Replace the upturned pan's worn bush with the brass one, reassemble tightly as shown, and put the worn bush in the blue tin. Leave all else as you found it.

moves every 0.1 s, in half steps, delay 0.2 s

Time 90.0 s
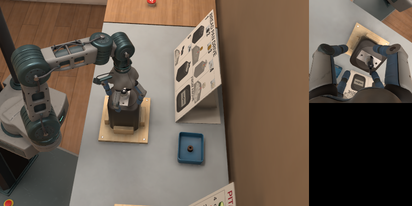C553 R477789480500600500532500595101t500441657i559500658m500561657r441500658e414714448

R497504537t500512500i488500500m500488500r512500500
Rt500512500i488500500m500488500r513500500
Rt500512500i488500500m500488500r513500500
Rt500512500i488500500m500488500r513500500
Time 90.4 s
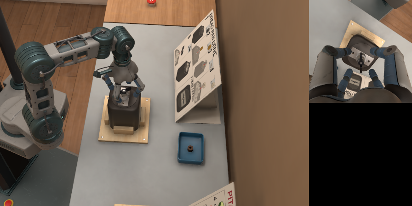C553 R477790488500600500533500594067t500459657i544500658m500545658r457500658e416714451

Rt500512500i488500500m500488500r513500500
Rt500511500i487500500m500488500r512500500
Rt500505500i494500500m500489500r506500500
Rt500503500i494500500m500495500r505500500
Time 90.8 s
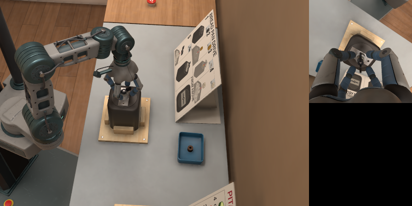C553 R477790488500600500533500595039t500473657i530500658m500531658r472500658e416714451

Rt500501500i499500500r502500500
Rt500505498i492500497m500494497r508500497
Rt500505500i494500500m500495500r506500500
Ri495500500r505500500
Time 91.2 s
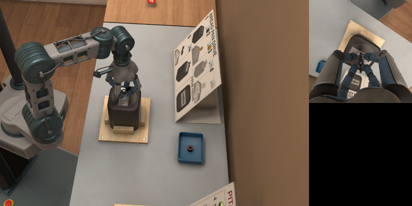C553 R477790488500600500533500595031t500476657i525500658m500526658r476500658e416714451

Rt500503501i497500501m500498501r503500501
Rt500504500i496500500m500496500r505500500
Rt500505500i495500500m500495500r505500500
Rt500505500i495500500r503500500
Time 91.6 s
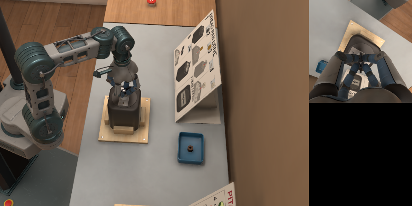C553 R477790488500600500533500595021t500481657i519500657m500521657r482500658e416714451

Rt500505500i501500500m500496500r500500499
Rt500505497i491500495m500491496r511500495
Rt500512492i480500488m500481489r522500487
Rt500513492i478500488m500479488r523500487
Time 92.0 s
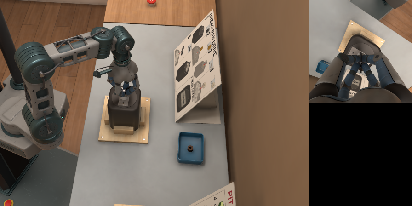C553 R477790488500600500533500595014t500485658i517500658m500518658r483500658e416714451

hold
R500498500500516500500i480500489m500481489
R500500500500552500500
R500500500500584500500
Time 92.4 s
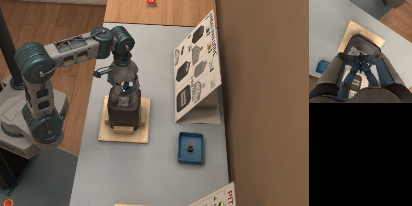C553 R477790488500600500537500593011t500486656i515500657m500516657r485500657e416714451

R500500500500596500500t500514492i478500487m500478487r524500486
R500500500500598500500t500515491i475500485m500476485r527500484e501502496
R500500500500598500500t500517489i473500482m500473482r529500481
R500500500500598500500
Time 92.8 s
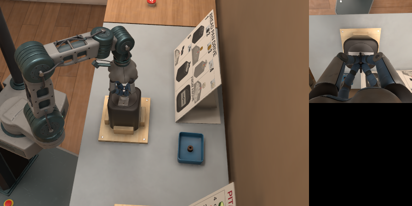C553 R477790488500600500590500543011t500486656i515500657m500516657r485500657e416714451

R502500500500600500500t500517490
R502498500500600500500t500516491i475500484m500475484r527500483
R502498500500598500500t500512494i480500488m500480488r522500487
R502500500500596500500t500514492i477500486m500477486r525500485
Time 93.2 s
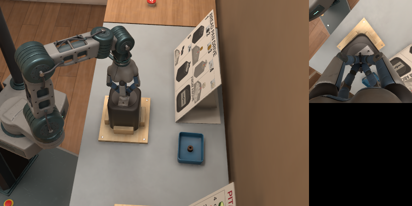C553 R477790488500600500598500481011t500486656i515500656m500516657r485500657e416714451

R500500498500590498500t500516491i474500484m500475484r528500482
R500500498500580498500t500517490i473500483m500473483r529500481
R502498498500566500500
R502498498500550500500m500473482
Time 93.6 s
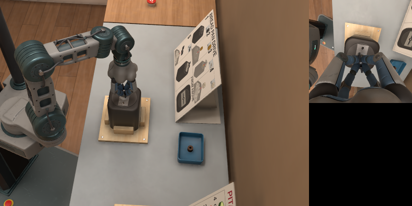C553 R477790488500600499568499427011t500486656i515500657m500516657r485500657e415713452

R502500498500528500500
hold
hold
R502498498t500515492i477500486m500476485r525500484
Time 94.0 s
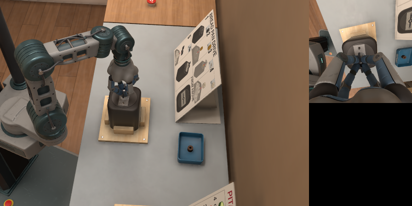C553 R477790488500600499552500415012t500485656i515500657m500516657r485500657e415713453

R502496498t500506497i490500495m500490495r511500495
Rt500499500i501500500m500501500r499500500
Rt500497500i503500500m500503500r497500500
Rt500495500i504500500m500505500r496500500
R500496500t500486500i514500500m500514500r484500500
R500488500t500473499i528500499m500529499r474500500
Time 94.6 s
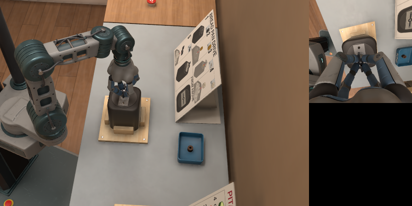C553 R477790488500600499551500414020t500481657i519500657m500520657r482500658e415713453

R500478500t500462498i534500500m500538498r466500499
R498460500t500473500m500526500
R500442502t500488500m500512500r485500499
R500424500t500499501r494500500
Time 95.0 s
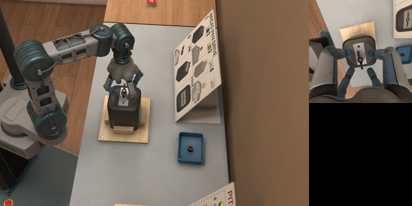C553 R477783488500600500550500413091t500444656i551500657m500554657r449500657e414713452

R500414500
R500410500
R500414500
R500432498
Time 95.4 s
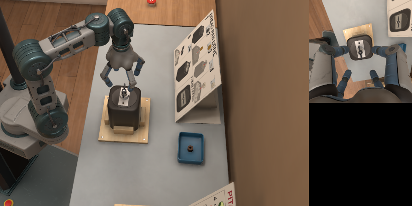C553 R477767488500600500550500413090t500445657i554500657m500555657r446500657e414713454

R500454500
R500478500
R500492500
hold
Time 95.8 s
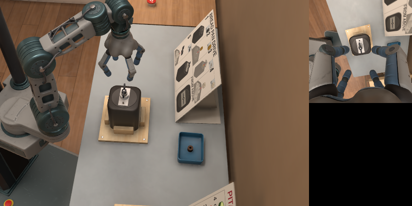C553 R477756488500600500550500413090t500445657i555500657m500555657r446500657e416713456

hold
hold
hold
hold
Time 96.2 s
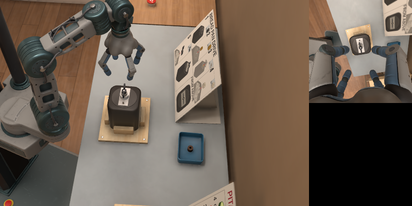C553 R477756488500600500550500413090t500445657i555500657m500555657r446500657e416713456

hold
hold
hold
hold
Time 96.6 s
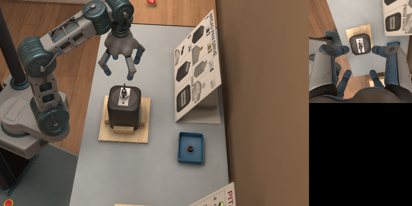C553 R477756488500600500550500413090t500445657i555500657m500555657r446500657e416713456

done
